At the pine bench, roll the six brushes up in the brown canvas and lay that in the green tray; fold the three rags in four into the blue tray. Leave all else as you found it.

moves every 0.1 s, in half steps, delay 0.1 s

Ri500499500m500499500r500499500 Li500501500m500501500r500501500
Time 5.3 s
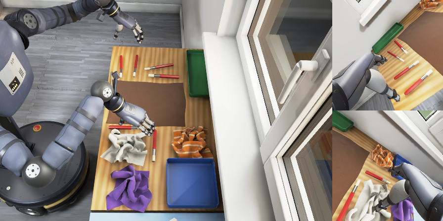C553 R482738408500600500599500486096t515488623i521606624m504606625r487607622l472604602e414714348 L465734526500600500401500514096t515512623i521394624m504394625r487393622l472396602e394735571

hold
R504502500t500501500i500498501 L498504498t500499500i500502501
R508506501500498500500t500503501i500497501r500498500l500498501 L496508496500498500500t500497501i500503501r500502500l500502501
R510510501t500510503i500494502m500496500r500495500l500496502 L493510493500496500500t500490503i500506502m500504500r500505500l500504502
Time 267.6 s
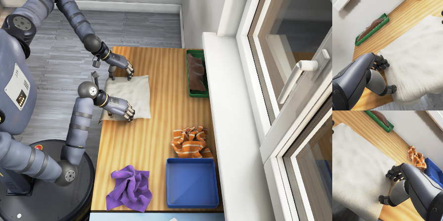C553 R463766440501600503600498508057t515511624i521583625m504583625r488584622l472586609e420754365 L458766494502600496400502492058t515490624i521417625m504417625r488416622l472414610e384696555

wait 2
Lt501500500
Rt500505500i500496500m500496500r500496500l501496500 Lt501495500i500505500m500504500r500504500l500503500
Ri500495500m500495500r500495500l501495500 L500504500m500505500r500505500
Rt500505500i500495500m500495500r500495500l500495500 Lt500495500i500505500m500505500r500505500l500503500
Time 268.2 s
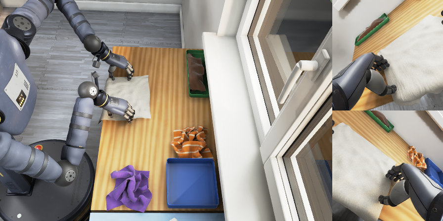C553 R463766440501600503600499509057t515511624i521582625m504582625r488583622l472585609e420754365 L458766494502600496400502492057t515489624i521418625m504417625r488417622l472415610e384696555

R502504500t500505500i500495500m500495500r500495500l500496500 Lt500495500i500505500m500505500r500505500l500503500
R502506500i500495500m500495500r500495500l500495500 Li500505500m500505500r500505500l500503500
Rt500505500i500495500m500495500r500495500l500495500 L500506500t500495500i500505500m500505500r500505500l500503500
Ri500495500m500495500r500495500l500495500 Li500504500m500505500r500505500l500503500
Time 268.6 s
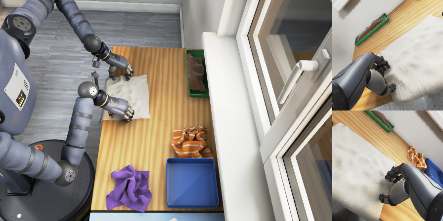C553 R463766440501600504600499509046t515514624i521575625m504576625r488576622l473578609e420754365 L458766494502600496400501492047t515486624i521425625m504424625r488424622l473420610e384696555

R502504500t500505500i500495500m500495500r500495500l500495500 L500504500t500495500i500504500m500505500r500505500l500503500
Rt500505500i500495500m500495500r500495500l500495500 Li500504500m500505500r500505500l500503500
Rt500505500i500495500m500495500r500495500l500495500 Lt501495500i500504500m500505500r500505500l500503500
Rt500505500i500495500m500495500r500495500l500495500 Lt501495500i500504500m500505500r500505500l500503500
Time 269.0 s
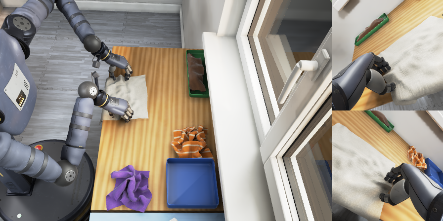C553 R463766440501600504600499509037t515517624i521569625m504570625r488570622l473572609e420754365 L458766494502600496400501492039t514483624i521430625m504430625r488430622l473423610e384696555

Rt500505500i500495500m500495500r500495500l500495500 Lt501495500i500504500m500505500r500505500l500503500
Rt500505500i500495500m500495500r500495500l500495500 Lt500495500i500504500m500505500r500505500l500504500
Rt500506500i500495500m500495500r500495500l500495500 Lt500495500i500504500m500505500r500505500
Rt500506500i500495500m500495500r500495500l500495500 Lt500494500i500504500m500505500r500505500l500504500
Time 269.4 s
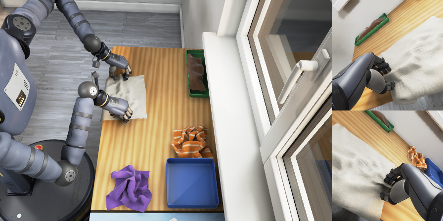C553 R463766440501600504600499509028t515521624i521563625m504564625r488564622l472566609e420754365 L458766494502600496400501492030t515480624i521435625m504436625r488436622l473427610e384696555

Rt500506500i500495500m500495500r500495500l500495500 L500504502t500494500i500505500m500505500r500505500l500505500
Rt500507500i500495500m500495500r500495500l500495500 Lt500494500i500505500m500505500r500505500l500505500
Rt500507500i500495500m500495500r500495500l500495500 Lt500494500i500505500m500505500r500505500l500506500
Rt500507500i500494500m500495500r500495500l500495500 Lt500494500i500505500m500505500r500505500l500506500
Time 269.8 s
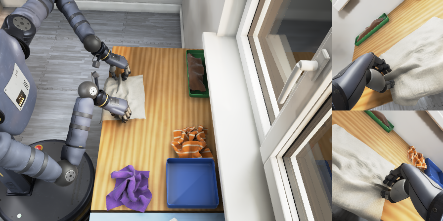C553 R463766440501600504600499509016t515526625i521557626m504558625r488558622l472559609e420754365 L458766494502600496400501492019t515475625i521440625m504442625r488442622l473433610e384696555

Rt500507500i500494500m500495500r500495500l500494500 Lt500493500i500505500m500505500r500505500l500506500
Rt500508500i500494499m500495500r500495500l500494500 Lt500493500i500505500m500505500r500505500l500506500
Rt500508500i500494499m500495500r500494500l501494500 Lt500493500i500505500m500505500r500505500l500506500
Rt500508499m500495500 Lt500493500i500505500m500505500r500505500l500506500
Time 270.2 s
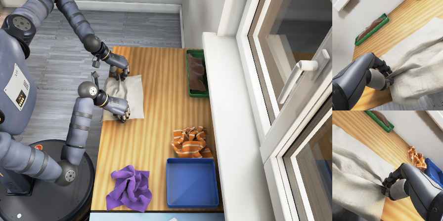C553 R463766440501600504600498509004t515533625i521551626m504552626r488552622l472552609e420754365 L458766494502600496400501492007t515469625i521446626m504448625r488449622l473440610e384696555

Rt501512497i499494498m500497499 Lt500492500i500506499m500504500l500506499
Rt503528489i498486494m501492496 Ll500506499
R500504498t505540480i497479489m501489493 Lt502480493i499509496m501505497l500505500
Rt506543477i498477488m501488493 L502504502t504466485i498517492m501509495
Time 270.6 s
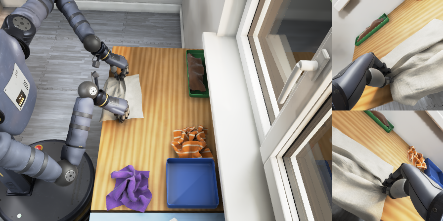C553 R463766440501600504600498509000t514535625i520549625m504549626r488547622l473549609e420754365 L458766494502600496400502492000t514466626i521451625m504452626r488453622l472448609e384696555

R500506500 Lt506457476i497523488m501512493
hold
hold
L500504500
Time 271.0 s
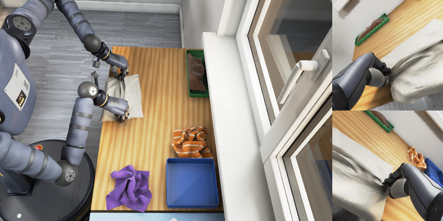C553 R462766440502600504600498509000t514536625i521549625m504549626r488547622l473549609e420754365 L458766494502600496400501492000t515463625i521450625m505453625r488453622l473451610e384696555

hold
hold
hold
R504502500 L502500500502500500500
R508498499500502500500 L506496499
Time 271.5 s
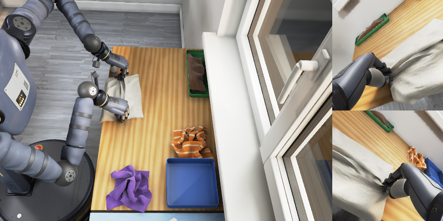C553 R462766440502600504600498509000t514537625i521549625m504549626r488547622l473549609e420754365 L458766494502600496400502492000t515463625i521450626m505453625r488453622l473451610e384696555

R512490499 L512490501
R516480500500502498500 L516484500500500498500
R518476500 L520478500500502496500
R520474500500502498500 L522476500
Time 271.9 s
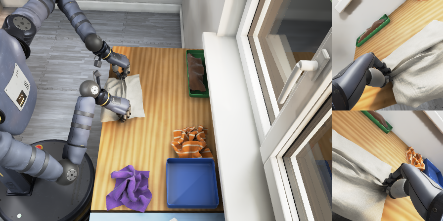C553 R465764440502600503600498507000t514537625i521549625m504549626r488547622l473549609e421753366 L460764494503600497400502492000t515463625i521450626m505453625r488453622l473451610e385697555

R522470500502502498500 L522474500502502498500
R526466499502502496500 L524472499502502498500
R526464499500502496500e532470500 L526468501500502496500
R526460501500502496500e542460495 L526464501500502496500
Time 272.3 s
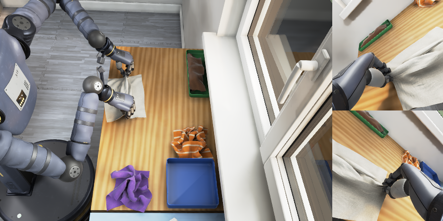C553 R470758440504600504600496506000t514537625i521549625m504549626r488547622l473549609e425750368 L465759494504600497400504493000t515463625i521450626m505453625r488453622l473451610e387696554

R526460499500502496500e536464498 L526462501502502496500
R526460499500502496500e532464498 L528462499
R526458501502502496500e534460496 L528464499500502496500
R528458499502502496500e530464499 L528462499
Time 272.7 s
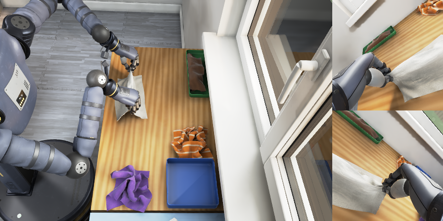C553 R476749440507600503600493504000t514537625i521549625m504549626r488547622l473549609e433741368 L472750494507600498400507494000t515463625i521450626m505453625r488453622l473451610e389696554

R528462499500502496500e523470504 L526462501500502496500
R530464501500502496500e524466499 L528462501500502496500
R534466500502502496500e529456493 L532466500502502496500
R538468500502502496500e531452489 L534470500502502496500
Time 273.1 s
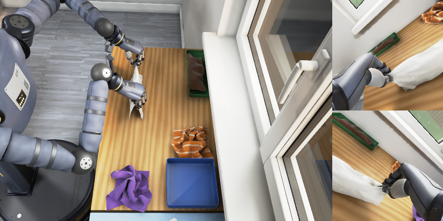C553 R483740440510599503599490503000t514537625i521549625m504549626r488547622l473549609e439733368 L478742494510599497401510496000t515463625i521450626m505453625r488453622l473451610e392695553

R538472500500500496500e527454491 L536472500500502496500
R534476500500500496500e520464496 L536472500500502496500
R524482499 L536474500
R514488500 L532478500500500498500
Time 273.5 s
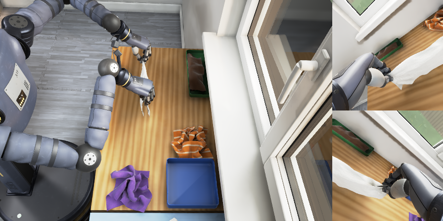C553 R491734440513599503599487502000t514537625i521550625m504549626r488547622l473549609e445724366 L486736494513599497401513498000t515463625i521450626m505453625r488453622l473451610e397695552

R508492499 L524484499500500498500
R502498500500502498500 L516490500
L506496499502502498500
hold
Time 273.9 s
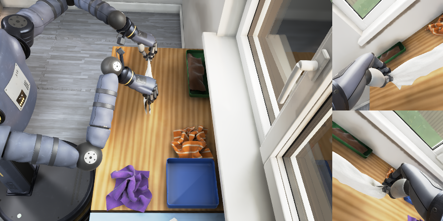C553 R493732440514599503599486501000t514537625i521550625m504549626r488547622l473549609e446722367 L492732494514599497401514498000t515463625i521450626m505453625r488453622l473451610e401696550

L500500500
hold
hold
hold
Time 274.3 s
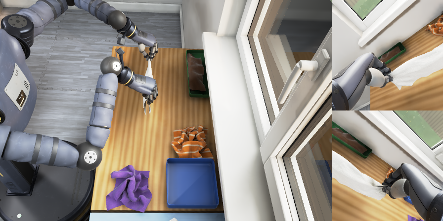C553 R493732440514599503599486501000t514537625i521550625m504549626r488547622l473549609e446723367 L492732494514599498401514499000t515463625i521450626m505453625r488453622l473451610e401696550

hold
hold
hold
hold
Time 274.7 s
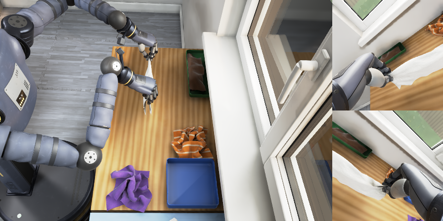C553 R493732440514599503599486501000t514537625i521550625m504549626r488547622l473549609e446723367 L492732494514599498401514499000t515463625i521450626m505453625r488453622l473451610e401696550

hold
hold
hold
R500504500 L500504500
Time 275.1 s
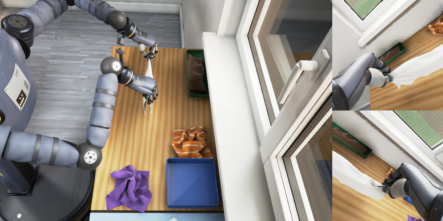C553 R493732440514599503599486501000t514537625i521550625m504549626r488547622l473549609e446723367 L492732494514599498401514499000t515463625i521450626m505453625r488453622l473451610e401696550

R498508500 L498508500
R498516498500500498500 L498516500498500498500
R496522498502498498500 L498522498
R494526501502498496500 L496526498500500496500
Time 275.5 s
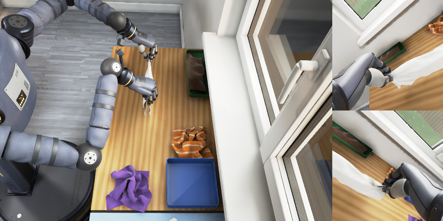C553 R493734440515599503599485501000t514537625i521550625m504549626r488547622l473549609e445724366 L492734494515599497401515499000t515463625i521450626m505453625r488453622l473451610e401696550

R492526501 L492528499499498494500
R486522500499500494500 L486524502499498494500
R480518498501500492500 L480520502499500494500
R474516499501500492500 L476516499501502492500
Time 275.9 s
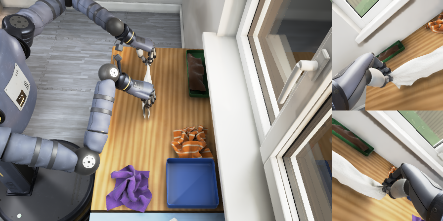C553 R491740440518598504598482502000t514537625i521550625m504549626r488547622l473549609e443728364 L490740494518598497402518498000t515463625i521450626m505453625r488453622l473451610e398698551

R472514499499500492500 L472514497501500492500
R470516499499500492500 L470516497499500492500
R470518499501500492500 L470518499499500492500
R468522500501500492500 L470522499501500490500
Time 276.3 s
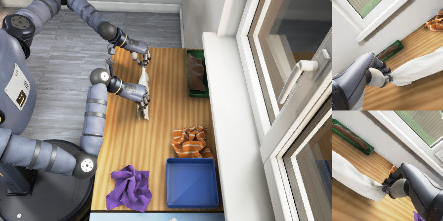C553 R485743440524597504597476502000t514537625i521550625m504549626r488547622l473549609e441732362 L485743494524597497403524498000t515463625i521450626m505453625r488453622l473451610e392697553

R468528500499500490500 L468526500501500490500
R468530500499500488500e489516489 L468528500501500490500
R466530500501500490500 L468530500501500490500
R468530498501500490500 L468530500499500488500
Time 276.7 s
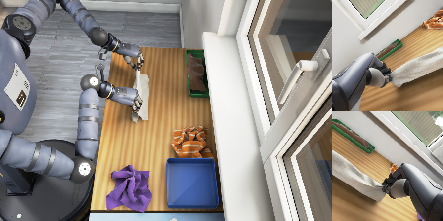C553 R478749440532595504595468502000t514537625i522550625m504549626r488547622l473549609e438736360 L478749494532595497405532498000t515463625i521450626m505453625r488453622l473451610e386697554

R468530498499500490500 L466530498499500488500
R468526500499500490500 L468528500501500490500
R470526499501500490500 L470526499501500492500
R470524499501500492500 L470524499499500492500
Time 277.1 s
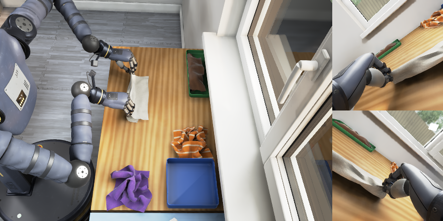C553 R471755440539592504592461502000t514538625i522549625m504549626r488547622l473549609e434741359 L471755494540592497408540498000t515462625i521450626m505453625r488453622l473451610e381696555

R470524499499500494500 L470522497499500492500
R472522499499500492500e492508499 L470522499501500494500
R472522499501500492500 L472522499501500494500
R474520499501500494500 L474522499501500494500
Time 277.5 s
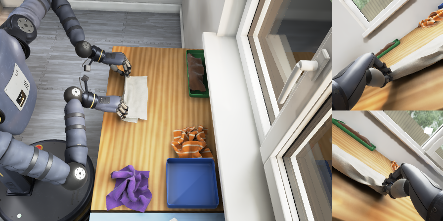C553 R465760440545589504589455502000t514537625i522549625m504549626r488547622l473549609e431744358 L464760494545589497411545498000t515462625i521450626m505453625r488453622l473451610e378696556

R476518501499500494500 L476518499499500494500
R484512500 L482514500499500494500
R490508499500500498500 L490510501
R494504499
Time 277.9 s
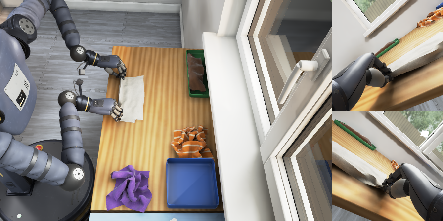C553 R460764440549587504587451502000t514537625i522549625m504549625r488547622l473549609e429746358 L460764494550587497413550498000t515462625i521449626m505453625r488453622l473451610e377697556

R498502500
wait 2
Rt507540478 Lt505460478i497524488
R502500500t505532485i498483492m500493495r500502500l499502500 Lt504467485i498518492m499507496r500498500l500499500
R504500500500500502500t503513495i499499498m500503498r500508500l499508500 L502500500500500502500t501487495i499503498m499496499r500492500l499494500
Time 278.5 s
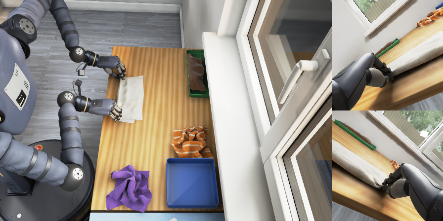C553 R460764440549587505587451502000t514537625i522549625m504549625r488547622l473549609e428747358 L459765494550587497413550498000t515462625i521449626m505453625r488453622l473451610e377697556

R506500499t502502499i500508501m500506500 L504500500t500496499i500498499m499494500l501496499
R506500499t502493500i501512500m501513501r500510500l500513500 L504498500500500502500t501507499i500492498m501487500r500485501l500487500
R506500499500502502500t502495501i500507500m500507501r500505500l500505500 L504498500500500504500t501502500i500494500m500492501r500496500l500495500
R504498500498502504500t501489500i500510499m500511500r500509500l500507500 Lt501511499i500486499m500487500r500492499l499490500
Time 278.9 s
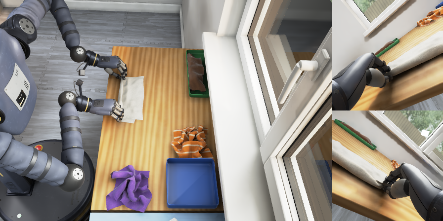C553 R461765440548587505587451502003t515538624i521557626m504556625r488556622l472557609e429746358 L460765494549587497413548498000t514462624i521446625m504446625r488444622l473445609e377697556

R500498500498500504500t500496500i500503500m500503500r500505500 L500498500500500504500t500504500i500494501m500495500r500497499l500495500
R496498500501500506500t500493500i500506500m500506500r500508500l500508500 L496498500501500506500t500508500i500493500m500492500r500491500l500492500
R492498499501500508500t500496500i500503500m500503500l501506500 L492498499501500508500m500496500r500494500l500494500
R490498499499500508500t500494500i500505500m500505500r500506500l501507500 L490498499499500510500t500506500i500495500m500495500r500493500l500493500
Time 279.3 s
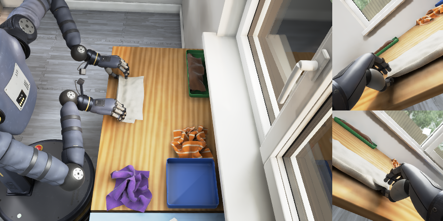C553 R461764440545589504589455501020t515530624i521564625m504565626r488564622l472565609e429746358 L460764494545589497411545498020t515470624i521435625m504436625r488436621l473435609e377696556

R490498501499500510500t500497500i500503500m500503500l500504500 L490498499499500510500i500497500r500497500l500496500
R490496501501500512500t500495500i500504500m500504500r500505500l500505500 L492496501499500510500t500505500i500496500m500496500r500496500l500495500
R492494499501500512500i500503500m500503500e504496502 L494494501501500512500i500496500m500496500r500497500
R496492498500500516500t500496500i500504500m500504500r500504500l500504500 L496490498502500516500t500504500i500496500m500496500r500496500l500496500
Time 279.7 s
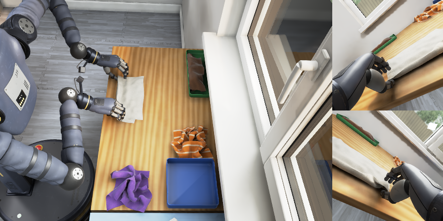C553 R458764440538592504592462501030t515524624i521569625m504570626r488570622l472572609e428747359 L457764494538592497408538498031t515476624i521431625m504431625r487430622l473428609e376694556

R498488500498500518500t500497500i500503500m500503500r500503500l500503500 L496488500500500518500t500504500i500496500m500496500r500496500l500496500
R498486500500500520500t500496500i500504500m500504500r500504500l500504500 L498486500498500520500t500504500i500497500m500497500r500496500l500496500
R498484500500500520500i500503500m500503500 L500484500498500520500t500504500i500496500m500496500r500496500l500496500
R504482500500500520500t500496500i500504500m500504500r500503500l500504500 L504482500500500520500t500503500r500497500l500497500
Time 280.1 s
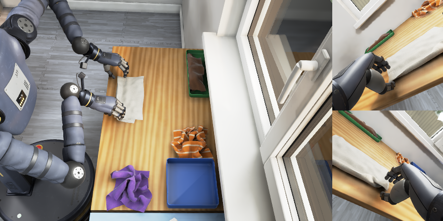C553 R457762440526597504597474501039t515520624i521574625m504574626r488575622l472577610e429746361 L456762494526597497403526498040t515481624i521426625m504425625r487425622l473423609e376692556

R510478499500500518500t500497500i500503500m500503500r500503500 L508480501500500518500t500504500i500496500m500496500r500497500l500497500
R514476500500500516500t500496500i500504500m500503500r500504500l500503500 L514476498500500516500r500497500l500497500
R516474500500500514500t500496500i500503500m500503500l500503500 L516474500500500516500t500504500i500496500m500496500r500496500l500497500
R518474500500500514500t500496500i500503500m500503500r500503500l500503500 L518474500500500516500l500497500
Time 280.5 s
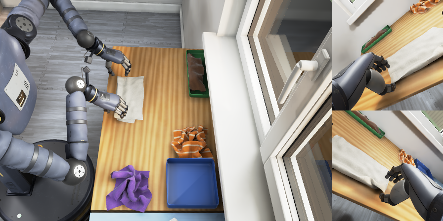C553 R458757440512599504599488501047t515516624i521578625m504578626r488579622l472581610e430745363 L457757494512599497401512498049t515485624i521421625m504421625r487421622l473419609e377692556

R518476500500500514500t500497500i500503500m500503500r500503500l500503500e517482510 L518476498500500514500t500503500i500497500m500497500r500497500l500497500
R514482498499500510500e519480504 L514482498499500510500
R508488499499500506500e514482500 L508488499501500506500
R504492500e508490499 L502492500500500504500
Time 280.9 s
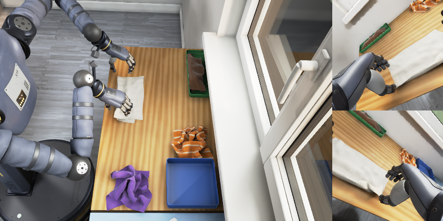C553 R461752440502600503600498501055t515512624i521582625m504582626r488582622l472585610e434741365 L461752494502600496400502498055t515488624i521418625m504418625r487417622l473415609e382694555

Re504496500
R500500500 L500500500
hold
Rt500501500i500499500r500499500l500499500
R506502499500496500500
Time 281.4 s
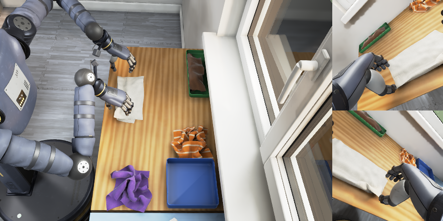C553 R462752440500600503600499501055t515512624i521582625m504582626r488583622l472585610e435740365 L461751494500600497400500498056t515488624i521418625m504418625r487417622l473415609e382694555

R512506497500494500500t500503500i500497500m500497500r500497500l500497500e510488481
R521512494500490500500t500506500m500498500e519476468
R529514493500486500500t500503500i500497500m500497500r500497500e520474462
R533516490500486500500t500506500i500496500r500497500l500497500e512482464
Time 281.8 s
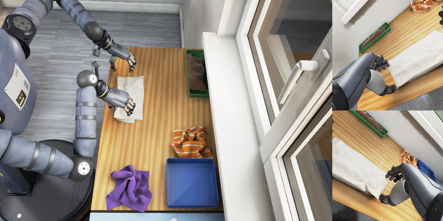C553 R465753439500600503600499506050t515515624i521580625m504580626r488580622l472582610e437737362 L461751494500600497400500498056t515488624i521418625m504418625r487417622l473415609e382694555

R535516492500486500500t501516498i500491499m500494499r500495500l500495500e505490469
R535518492500484498500t500501500i500499500m500499500
R533518492500484498500t501510498i500493499m500495499r500495500l500496500
R529518493500486500500t500496501i500499500m500497500l500499500
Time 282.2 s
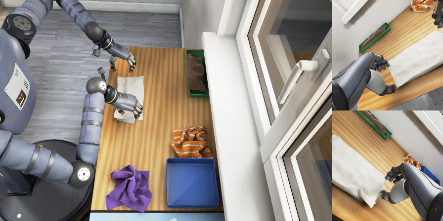C553 R472757437501600502598499518034t515526624i521573625m504576625r488576622l472577610e439734355 L461751494500600497400500498056t515488624i521418625m504418625r487417622l473415609e382694555

R525516493500488498500t500504500i500497500m500498500l500498500
R518516496t501511497i500494499m500497499
R510518497500498500500t500497500i500501500m500499500
R504518500
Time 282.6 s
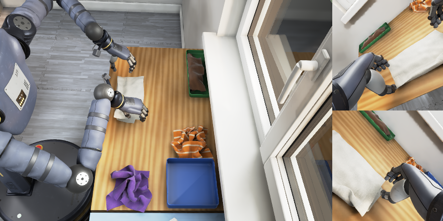C553 R478760436501600502597498526028t516528623i521570625m504573625r488572622l472575610e438734352 L461751494500600497400500498056t515488624i521418625m504418625r487417622l473415609e383694555

R502518500t499490502i500504501m500500501
R502518500498500498500
R502516500
R500512500
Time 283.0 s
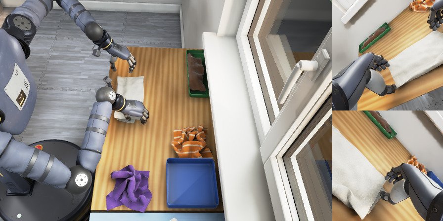C553 R479765436501600501597498526035t515522624i521572625m504572625r488572622l472575610e437735351 L461751494500600497400500498056t515488624i521418625m504418625r487417622l473415609e383694555

R500508500
hold
hold
Rt500504500i500496500m500496500r500495500l500497500
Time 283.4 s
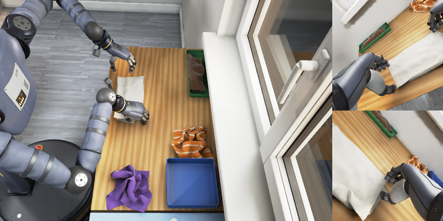C553 R479766436501600501596498526036t515521624i521572625m504572625r488572622l472575610e437736351 L461751494500600497400500498056t515488624i521418625m504418625r487417622l473415609e383694555

R502502500500496500500t500505500i500495500m500495500l500496500
R504502500500492500500i500495500m500495500r500494500l500496500
R508504499500492500500t500505500i500495500m500495500r500494500l500495500
R508502501500490500500i500495500m500495500r500494500l500494500
